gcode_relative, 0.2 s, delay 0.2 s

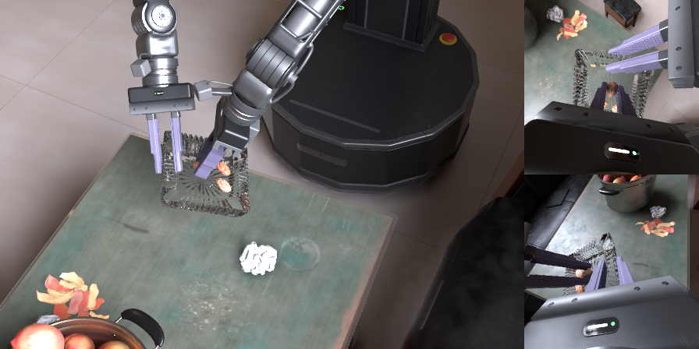R 751 -89 586, 61 39 -69, 52 -86 -3, 23. L 717 -37 580, 30 -42 -86, -88 -46 -9, 22. Camera 1344 482 1543, -53 -33 -78, -48 88 -5

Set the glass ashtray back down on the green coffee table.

T1 G91 G1 X0.0 Y0.0 Z0.0 A0.0 B0.0 C0.0 S0.0
T2 G91 G1 X0.0 Y0.0 Z0.0 A0.0 B0.0 C0.0 S36.1
